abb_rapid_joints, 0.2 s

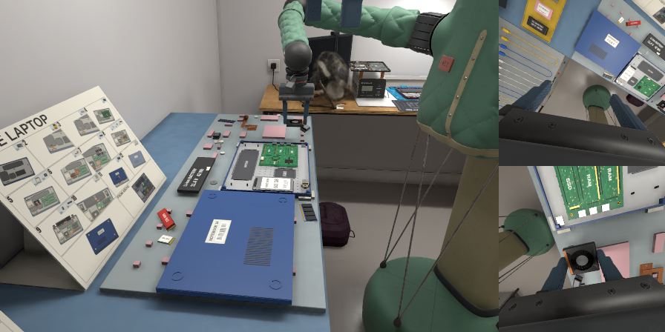R joints 104 51 -110 130 90 -77 5, 578 -170 87, -1 0 -100, 95 -30 -1, 55. L joints 120 61 -96 94 -74 109 -145, 740 462 445, 0 0 -100, 0 -100 0, 110. Torso joints 648. Base. Camera 921 911 467, -15 -89 -44, -98 18 -1
T_ROB_R: MoveAbsJ [103.7,50.6,-110.4,130.3,90.2,-77.0,5.5], vmax, fine, tool0;
T_ROB_R: g_MoveTo 54.8;
T_ROB_L: MoveAbsJ [120.5,61.1,-95.9,94.0,-73.7,109.4,-145.1], vmax, fine, tool0;
T_ROB_L: g_MoveTo 110.0;
Set_torso [647.8];
Set_base [0.0,0.0,0.0];

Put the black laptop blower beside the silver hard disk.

T_ROB_R: MoveAbsJ [102.9,44.2,-109.0,126.5,91.3,-76.4,8.1], vmax, fine, tool0;
T_ROB_R: g_MoveTo 45.1;
T_ROB_L: MoveAbsJ [120.6,61.1,-95.9,94.0,-73.7,109.4,-145.0], vmax, fine, tool0;
Set_base [0.1,0.0,0.0];
